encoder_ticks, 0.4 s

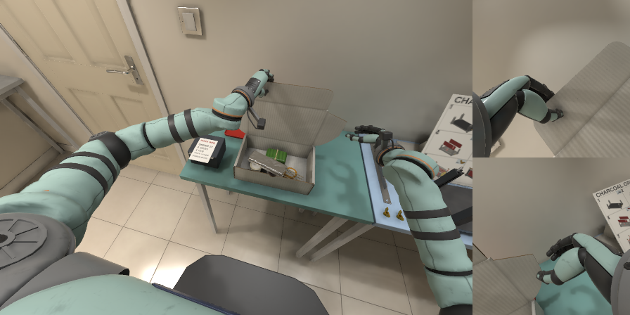R joints 23 31 -12 104 32 -55 108, 595 -212 208, 57 69 -44, 77 -64 0, 33, tips 13 17 105, 18 62 105, 4 63 105. L joints 54 42 -50 103 -2 -52 92, 621 77 306, 78 -24 -58, -55 17 -82, 15, tips 13 -25 105, 18 -53 106, 3 -51 105. Torso joints 340. Base. Head 16 49. Camera 89 21 615, 60 18 -78, 28 -96 -1
2315,2403,1910,3226,2415,1425,3274,33,13,17,105,18,62,105,4,63,105,2659,2525,1478,3215,2022,1452,3091,15,13,-25,105,18,-53,106,3,-51,105,340,0,0,2048,2231,2605

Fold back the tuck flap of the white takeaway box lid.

2315,2403,1910,3225,2414,1425,3274,33,13,16,105,18,63,106,4,63,105,2533,2466,1524,3223,1647,1511,3245,12,13,-25,104,18,-54,105,3,-42,105,340,0,0,2048,2231,2604
